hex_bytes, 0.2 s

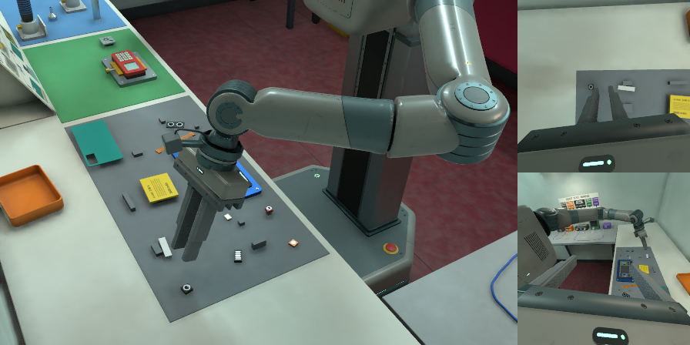R -165 412 1204, 64 37 -68, -77 27 -58, 128. L -95 697 650, -30 93 -22, -61 -1 79, 23. Base. Camera 754, 2 63 77, 100 -4 0

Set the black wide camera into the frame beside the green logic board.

80280280480080080000085E71C8C08197FC7EDD1F800800800
